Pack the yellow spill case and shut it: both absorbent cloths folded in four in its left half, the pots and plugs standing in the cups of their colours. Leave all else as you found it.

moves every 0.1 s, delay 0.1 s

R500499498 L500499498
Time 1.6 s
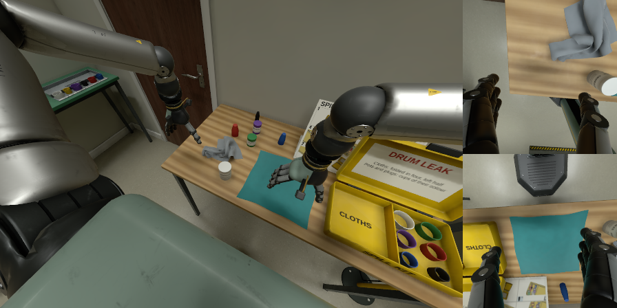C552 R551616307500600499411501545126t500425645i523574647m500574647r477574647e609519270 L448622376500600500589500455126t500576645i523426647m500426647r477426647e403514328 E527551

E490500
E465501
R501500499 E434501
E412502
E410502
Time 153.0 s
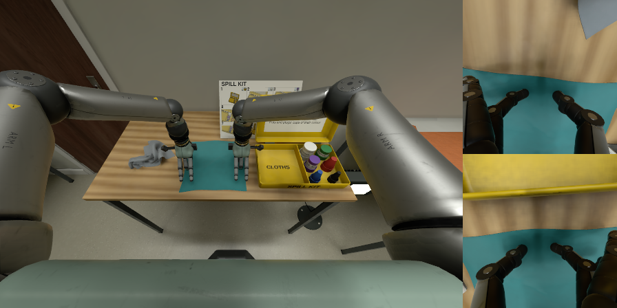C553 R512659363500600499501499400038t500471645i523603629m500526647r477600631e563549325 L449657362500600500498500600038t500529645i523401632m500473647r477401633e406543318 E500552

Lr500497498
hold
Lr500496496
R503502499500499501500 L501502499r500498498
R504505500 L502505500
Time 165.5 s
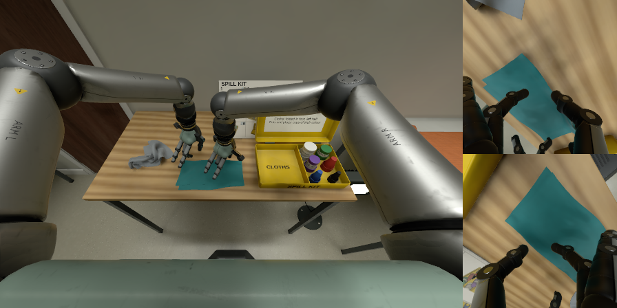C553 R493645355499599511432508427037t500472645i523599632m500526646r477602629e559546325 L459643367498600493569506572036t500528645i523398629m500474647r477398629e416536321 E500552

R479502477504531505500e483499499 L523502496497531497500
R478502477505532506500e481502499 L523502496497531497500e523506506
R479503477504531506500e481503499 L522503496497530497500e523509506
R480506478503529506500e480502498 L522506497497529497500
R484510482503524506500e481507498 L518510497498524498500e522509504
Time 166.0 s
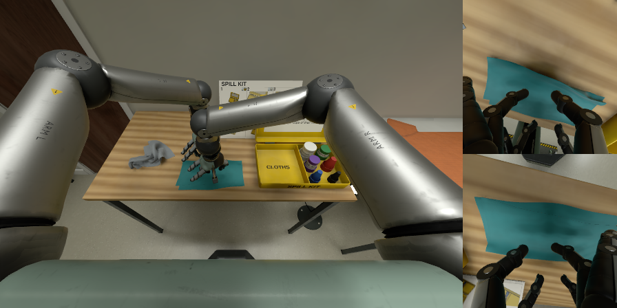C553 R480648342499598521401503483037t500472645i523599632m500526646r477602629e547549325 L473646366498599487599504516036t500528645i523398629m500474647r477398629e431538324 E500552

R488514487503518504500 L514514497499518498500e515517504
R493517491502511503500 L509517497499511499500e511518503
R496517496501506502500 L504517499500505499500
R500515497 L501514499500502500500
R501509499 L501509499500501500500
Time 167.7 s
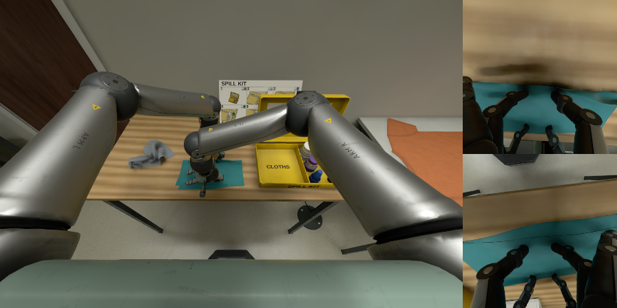C553 R477659339499597524400498503036t500473644i523599632m500526646r477602629e542557324 L476658366497599486600502497036t500527645i523398629m500474647r477398629e437548326 E500552

R500503500t500507499i500499501m500487497r500495504
Rt500509498i500494505m500485495r500494505 L499503499500500500500
R500502500t500512497i500494505m500485495r500494505 L499503499t500498501m500504500
Rt500512497i500493505m500488496r500494505 Lt500496501m500505500
Rt500510498i500493505m500491498r500493505
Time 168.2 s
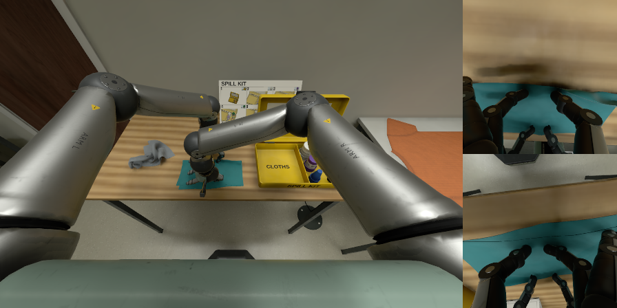C553 R477660340499597524400499503011t500481642i523596635m500510642r477596634e542557324 L476658367498599486600501497034t500526645i523398629m500475646r477398629e436548326 E500552

R500499499500500500500t500508499i500493505m500494499r500493504 L500499499500500500500t500496500m500505500
Rt500506499i500493504m500495499r500493504 Lt500495500m500505500
Rt500506499i500495503m500495499r500493504 Lt500495500m500505500
R501499499t500507499m500494499r500493504 Lt500495500m500505500
Ri500496502m500493498r500494503 Lt500495500m500505500
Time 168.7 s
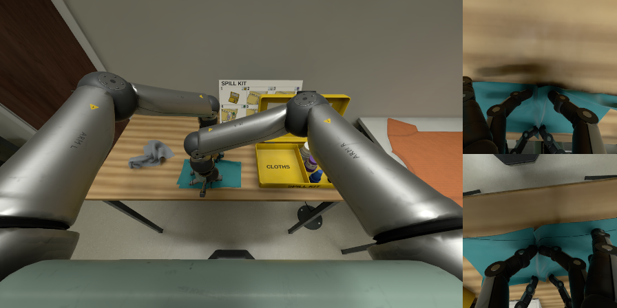C553 R477660339499597524400499503000t500487642i523586641m500505641r477586641e542557324 L477658366499599486600501496022t500521645i523398629m500481646r477398629e436547326 E500552

Rt500505499m500496499r500494503 Lt500501500m500499500
Rt500506499m500495499r500495503 L500501499t500502500
R500502500t500507498i500497502m500493498 L500502499t500503500m500497500
Rt500508497i500497501m500490496 L500502498
Rt500509497m500489496 Lm500498500
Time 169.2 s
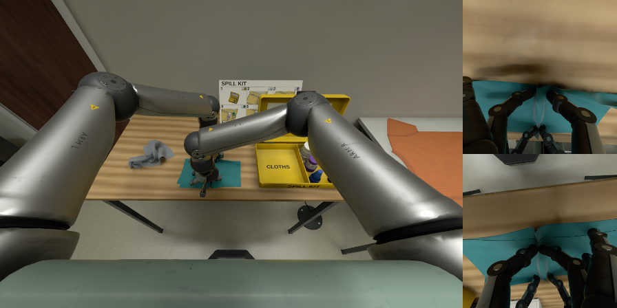C553 R477659339499597524400499503000t500488643i523582643m500505643r477579645e542557324 L476658366499599486600501496020t500519644i523398629m500482646r477398629e436548326 E500552

R501503500 L500503499t500503501
Ri500496502 Lm500497501
Rt500510496m500489495
hold
L500503498t500498501m500502501
Lt500497501m500503501
Lt500497501m500504501
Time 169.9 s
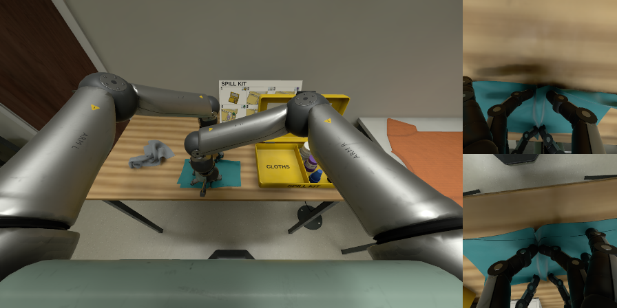C553 R477659340499597524400498503000t500488643i523580644m500505643r477578645e542557324 L476658367499599487600501497019t500519644i523398629m500482646r477398629e436548326 E500552

Lt500496500m500505500
R501502499 Lt500495500m500505500
Lt500495500m500505500
R500503500 L500503499m500505500
Lt500501500m500505500
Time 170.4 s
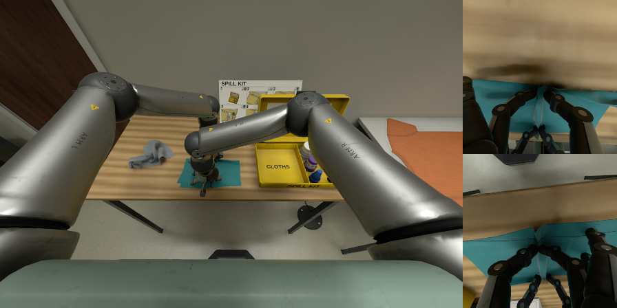C553 R477659340499597524400498503000t500488643i523580644m500505643r477578645e542557324 L476658367499599487600501497009t500515645i523398629m500487647r477398629e436548326 E500552

Lt500499500m500502500
Lt500494498i500502502m500509496r500501501
L500503498t500488496i500506505m500516493r500504504
Lt500486494m500520490r500508506
Li500506505m500517492r500508506
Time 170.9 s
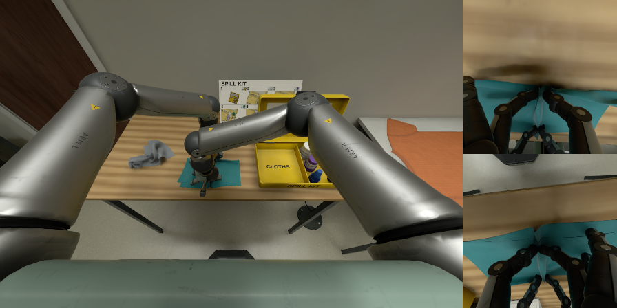C553 R477659340499597524400498503000t500488643i523580644m500505643r477578645e542557324 L476658367499599486600501496001t500512644i523401632m500493645r477400631e436548326 E500552

Li500506505r500506505
Li500507505r500507504
Li500507505r500507504
Lr500507504
R501502499 L500501499i500505503r500507504
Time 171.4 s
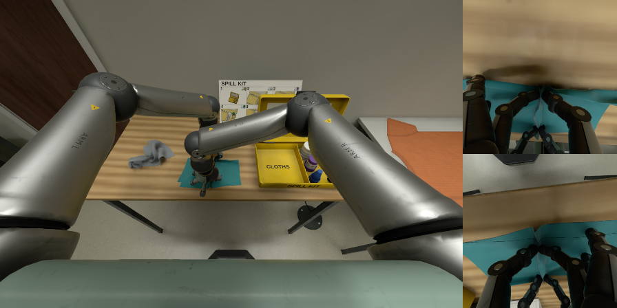C553 R477659340499597524400498503000t500488643i523580644m500505643r477578645e542557324 L476658366499599487600501496001t500512644i523410639m500493645r477412640e436548326 E500552

Lr500507504
R501501500 L500500499r500507504
R501500500 L500499499i500504502r500505503
R500496499 L499495498r500504502
R500491498 L499490498i500504502
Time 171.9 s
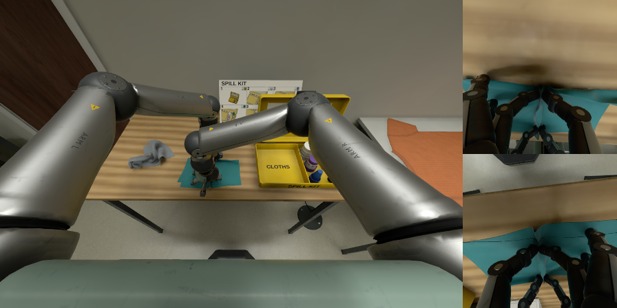C553 R477659339499597524400498503000t500488644i523579645m500505643r477578645e542557324 L476657366498599486600501496000t500512644i523416643m500493645r477421645e436547326 E500552

R499481496t500508497m500492497r500499500 L499481497i500503502r500501500
R498470494t500504499m500498500 L498472495i500503501
R497464492t500503499i500500499r500501499e495465498 L497466493
R496462491500499500500t500504499i500501499r500502499e493458496 L497463492
R494464488500498500500i500502499e493462494 L493464489500498500500i500502501
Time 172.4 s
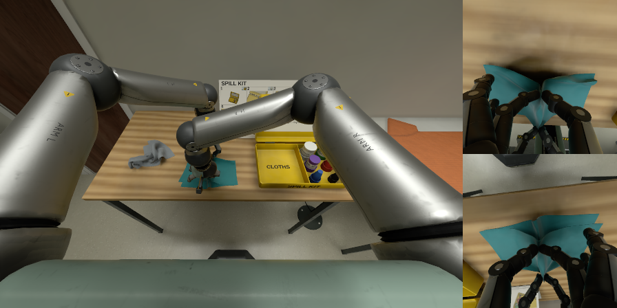C553 R476645337499597525400498503000t500489644i523577645m500506644r477578645e542547323 L475645364499599487600501496000t500512644i523420644m500493645r477422645e432539324 E500552

R493468483500496500500r500502499e494471494 L489467485500495500500
R491472479500493500500i500502499m500496499e494477494 L485471479499493501500i500502501
R489475475500492500500e492475492 L483474475499492501500
R488478474500492500500e489475490 L482475474499492500500
R489480474500491500500t500504499e492481492 L482476474499492500500
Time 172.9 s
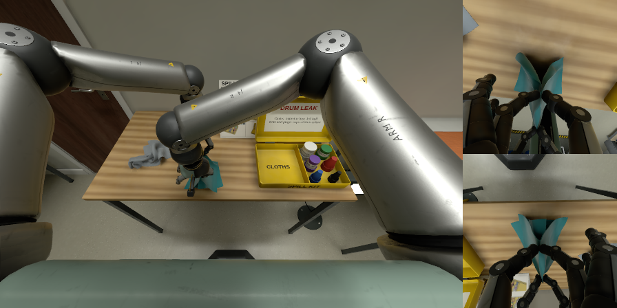C553 R471629327496597524400498492000t500489644i523580644m500506645r477580644e538530320 L467628354499599487600502508000t500512644i523422645m500493645r477422645e418528319 E500552

R491483479500493500500m500495498 L486481479499493501500
R495488486500496500500 L492487486500495501500
R498494493500497500500 L497493493
L500498497499499500500
R501500499499500500500
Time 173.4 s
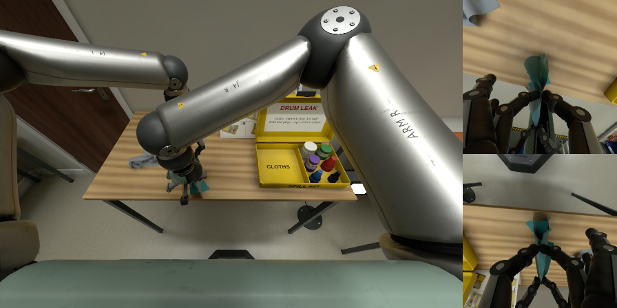C553 R467623319494597524402499482000t500490644i523580644m500506645r477580644e535523317 L462621347500599486599502517000t500512644i523422645m500493645r477422645e407523314 E500552

hold
L500499499
R501499498 B501498499
B505491493
B512478485
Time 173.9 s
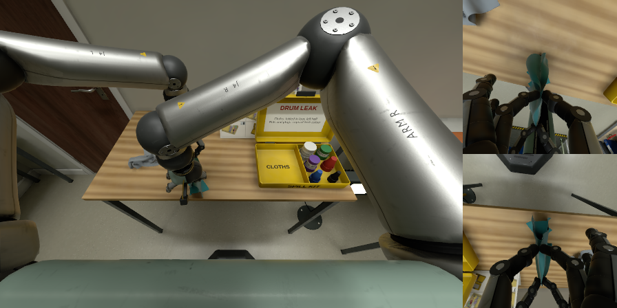C553 R467623319495597524402499482000t500490644i523580644m500506645r477580644e537524318 L462621347501599486599502517000t500512644i523422645m500493645r477422645e408523314 E500552

B520465476
B525456469
B527452466
B526452466
B524457470
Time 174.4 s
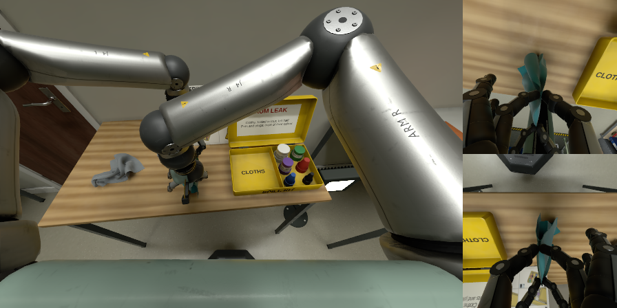C553 R467623319494597523402498483000t500490644i523580644m500506645r477580644e535523316 L462621346500599485599503517000t500512644i523422645m500493645r477422645e406523313 E500552

B518467476
B512478484
B505491493
hold
hold
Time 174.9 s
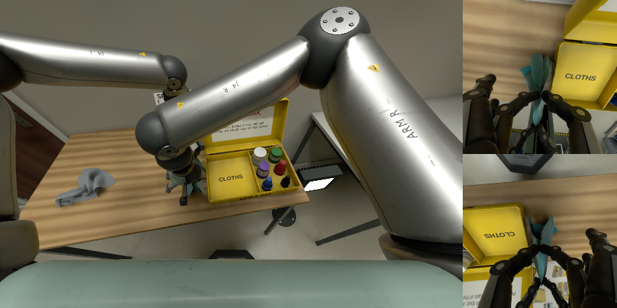C553 R466623319494597523402498482000t500490644i523580644m500506645r477580644e533523316 L461621346500599486599503517000t500512644i523422645m500493645r477422645e405523313 E500552

hold
hold
hold
hold
hold
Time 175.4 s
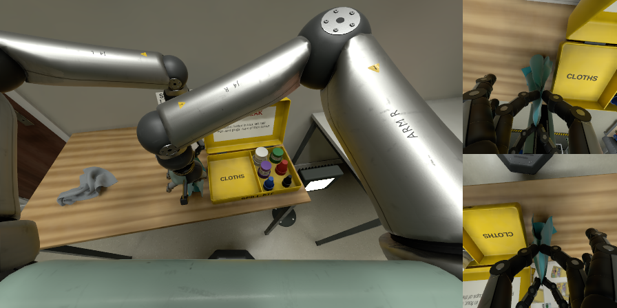C553 R467623319494597523402498483000t500490644i523580644m500506645r477580644e535523317 L462621347500599486599502517000t500512644i523422645m500493645r477422645e407523313 E500552

hold
hold
hold
R503500500
R506502500 L506501500
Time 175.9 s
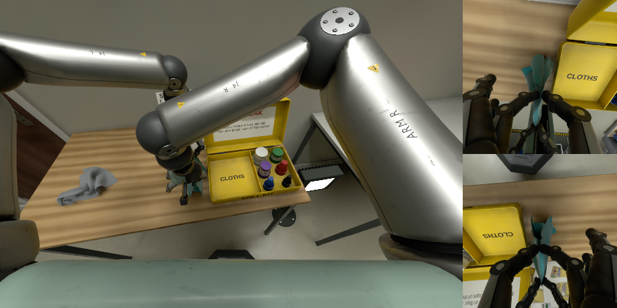C553 R467623319494597523402499483000t500490644i523580644m500506645r477580644e536524317 L462621347500599486599502517000t500512644i523422645m500493645r477422645e407523314 E500552

R510504500 L511504501
R518507502 L518508503
R524511504 L524512505
R527513505 L528513506
R529514505 L529514506
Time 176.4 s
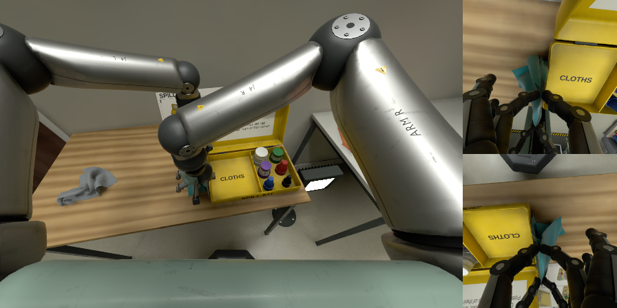C553 R475628321494597523402498482000t500490644i523580644m500506645r477580644e541525319 L470626349500599485599502517000t500512644i523422645m500493645r477422645e413526317 E500552

R530514505 L530514506
R529514505e526506505 L529514506
R529514506e526506504 L529514507
R530514506e526507503 L529514507501500500500
R529514506 L529514506
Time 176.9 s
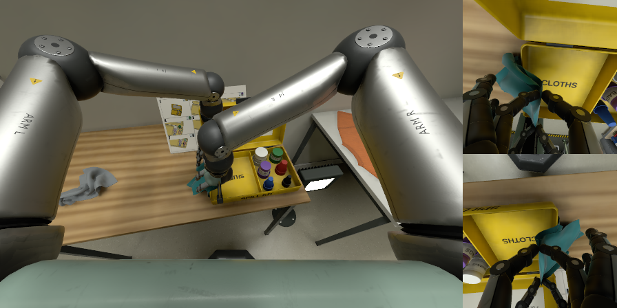C553 R491636324494597523402498482000t500490644i523580644m500506645r477580644e555529322 L486634353500599485599502517000t500512644i523422645m500493645r477422645e428532323 E500552

R529515507 L529514507
R527516506 L527515506
R526518505 L526517505
R524520504501500500500t500506498i500499501m500493497 L523520504
R523522503t500504498m500495498 L521522503
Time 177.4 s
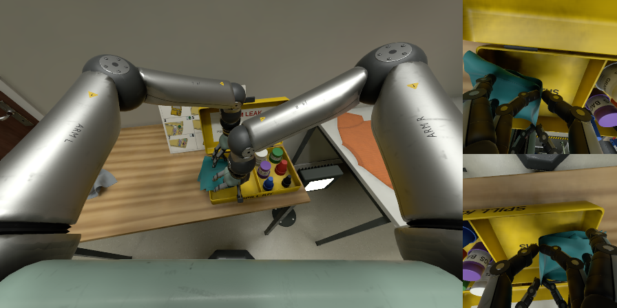C553 R506647328494597523402498482000t500490644i523580644m500506645r477580644e571536323 L502644356500599485599502517000t500512644i523422645m500493645r477422645e447542325 E500552

R522522503 L521521503
R520520503m500494498e516513499 L520520502
R514514502e510509499 L514515502501500500500
R509509500i500501499e507507499 L508509501
R504505499t500501499i500507496m500499499r500506497e505504499 L503504499t500494497i500494497m500508496r500494497
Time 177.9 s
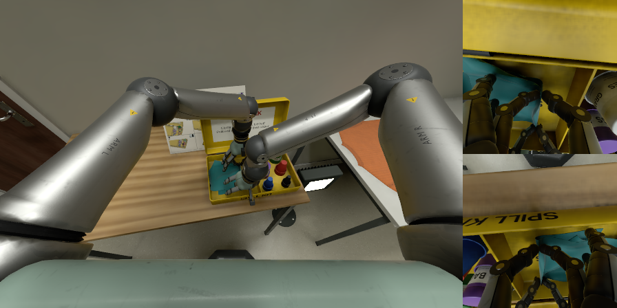C553 R516656330494597523402498482000t500490644i523579645m500506645r477580644e578543322 L511654358500599486599502517000t500512644i523422645m500493645r477422645e459550324 E500552

Rt500494500i500514492m500507500r500513493 Lt500503500i500485491m500497500r500486492
Rt500490501i500517489m500512501r500518489 Lt500508501i500481489m500489502r500482489
Ri500516489m500512502r500516489 Lt500509501i500484489m500487502r500483489
Rt500493501i500511492r500511491 Li500488491r500487490
Ri500507495 Lm500495501
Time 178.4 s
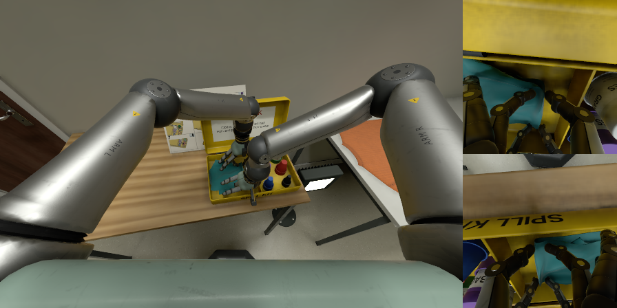C553 R516656330494597523402498482019t500481645i523600631m500517647r477600632e579542322 L511654358500599486599502517019t500519645i523403634m500482646r477400632e459550324 E500552

Li500496496
Li500496496r500498498
R501497500 L501498499r500498498
R502494500i500502498 L502495499i500498498
R501486499 L501486499
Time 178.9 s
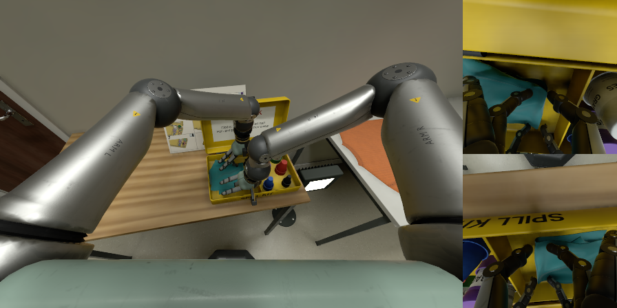C553 R517656330494597523402498482022t500479645i523601631m500518647r477602629e579542322 L512654358500599486599502517023t500521645i523401633m500481647r477402633e460550324 E500552

R500476498 L500475499r500498498
R499464493 L498464497i500495495
R498457488e503468492 L496457495
R497460486 L495460494
R496470487 L494470494
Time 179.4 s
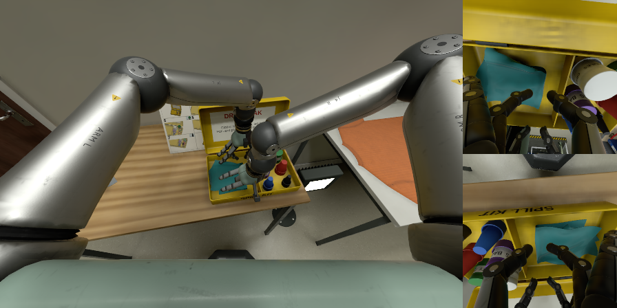C553 R516637326494597524402498482022t500479645i523601631m500518647r477602629e581528319 L511635357500599487599502517023t500521645i523402633m500481647r477404635e455537324 E500552

R497484492 L496484497
hold
L500500499
hold
hold
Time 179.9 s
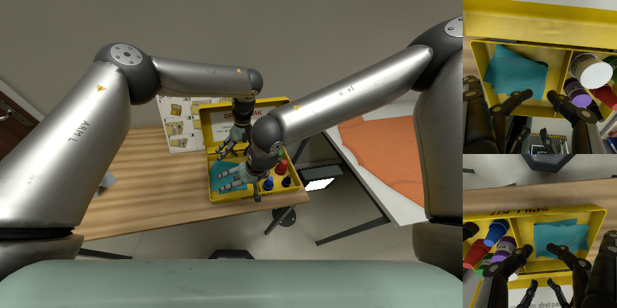C553 R516633324494597523402498483022t500479645i523601631m500518647r477602629e581525318 L510631356500599486599502517023t500521645i523402633m500481647r477404635e454535323 E500552

hold
R498499498 L498498499
L498499499
R498499499
R499499499
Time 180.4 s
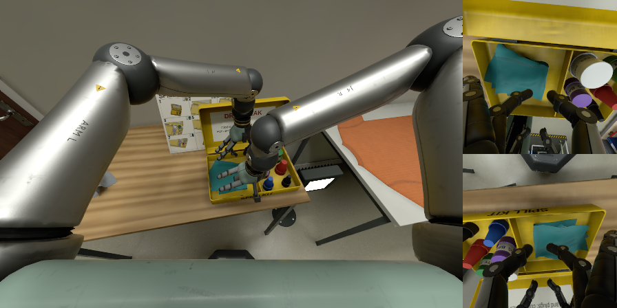C553 R516633324494597524402498482022t500479645i523601631m500518647r477602629e581525318 L510631357500599486599502517023t500521645i523402633m500481647r477404635e453535323 E500552

hold
hold
R500499499500496499500t500497500m500503500 L496499498500496500500t500503500m500497500
R499499499500492498500t500494500m500507500 L492499497500491501500t500507500m500493500
R499499499499486496500t500491500m500509500 L486499497501485502500t500508500m500492500
R499499499499479494500t500493500 L481499497502479503500e480500502
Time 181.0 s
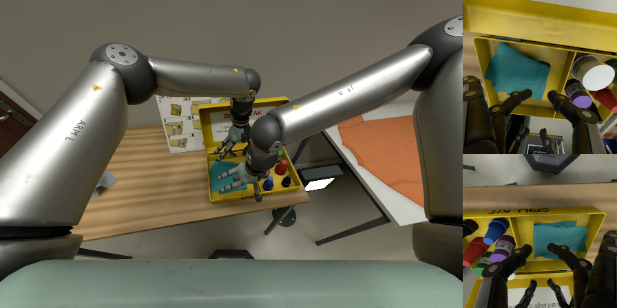C553 R515633324494597523403500474029t500476645i523601631m500522647r477602629e581525318 L508631356500599486596503526030t500524645i523402633m500477647r477404635e449535324 E500552

R499499500499473493500 L476499495502473503500t500504500e477495501
R498500499499469493500 L474499495502469503500e473496500
R499500499498468493500 L472498495502467503500
R500499499498468493500e498495498 L473498495502467503500e473498499
R500499500498467494500 L473498496502467504500e476493496
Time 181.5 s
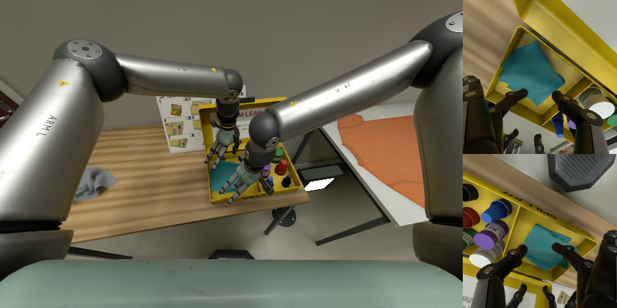C553 R515633324496599516432509428040t500470645i523601631m500528647r477602629e580523317 L495631354501600491568506573039t500529645i523402633m500472647r477404635e433533324 E500552

R500499499498467494500 L473497497502467503500
R500499499498468495500 L473497498502467502500
R499499499498468495500 L473498497501467502500e476499495
R499500499498467495500 L472498497501467502500e480494494
R500499499498466496500 L472498497502466502500e476498493
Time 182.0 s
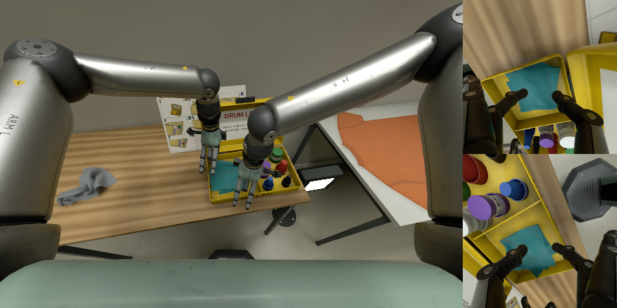C553 R515633324498600510488509401040t500470645i523601631m500528647r477602629e578520317 L480630354501600495511505599039t500529645i523402633m500472647r477404635e419531320 E500552

R500499500498467497500 L473499497502467502500e477505494
R500499500498467497500 L474499497502467502500e476505493
R500500499497467497500 L477498497502471501500
R500500499497467497500e493494499 L480499497501475501500e484499493
R500499499498471498500 L486499498501482500500e493493495
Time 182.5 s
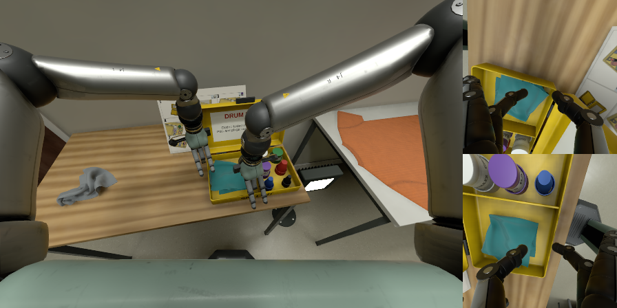C553 R516634324499600503549503413040t500470645i523601631m500528647r477602629e575517316 L466630353501600499454501589039t500529645i523402633m500472647r477404635e406533316 E500552

R501499499498475499500 L491499498501489500500e497494497
R501499499498482499500 L496499499500495500500
R501500499499489500500 L500499499
R500499499500495500500
hold
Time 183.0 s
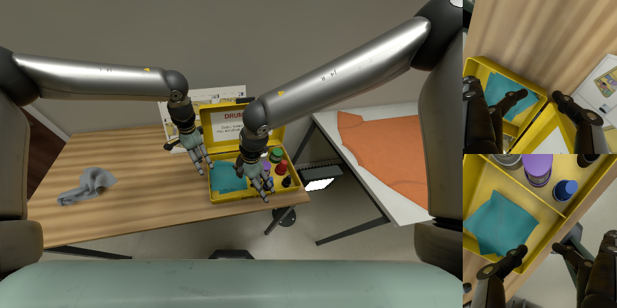C553 R516633324500600500576500435040t500470645i523601631m500528647r477602629e574516316 L462630353501600500441501581039t500529645i523402633m500472647r477404635e405531315 E500552

R500499499500500500500
hold
R501500499
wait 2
R501499499 L501500499
R502499499 L501500500
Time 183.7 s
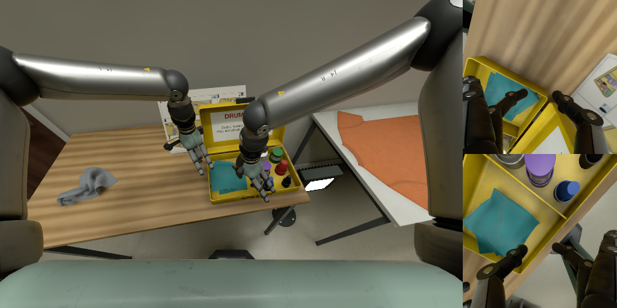C553 R516633324500600500576499436040t500470645i523601631m500528647r477602629e574516316 L462630353501600499441501581039t500529645i523402633m500472647r477404635e405531315 E500552

hold
R501500499 L501499499
hold
hold
B500502500
B499507500
